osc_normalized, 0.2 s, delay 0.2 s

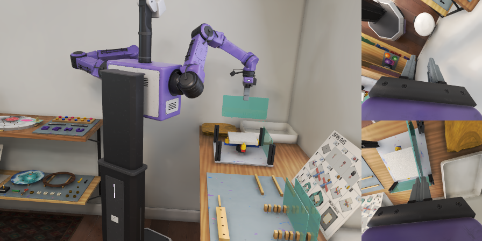R 525 -351 299, -1 -1 -100, 91 41 -2, 2. L 393 351 293, 0 0 -100, 71 71 0, 33. Base. Camera -1137 -929 666, 82 49 -29, 53 -85 5

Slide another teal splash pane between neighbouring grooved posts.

[0.000, 0.005, -0.062, 0.000, 0.000, 0.000, 1.00, 0.000, 0.000, 0.000, 0.000, 0.000, 0.000, 0.29, 0.000, 0.000, 0.000]
